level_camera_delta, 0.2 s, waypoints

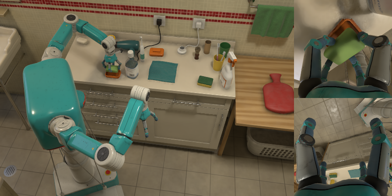R -55 1191 824, 0 100 0, -32 0 95, 126, tips 0 -73 123, 72 0 123, 0 72 123, -72 0 123. L -272 1435 1451, -1 100 0, 99 1 -17, 78, tips 0 46 123, 30 0 123, 0 -45 123, -30 0 123. Base. Camera 2379, -2 77 64, 100 3 0

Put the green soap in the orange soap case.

R500500500r500500500 L501522502500502500485t500480496i471494486m499535489r529494486 B500500500
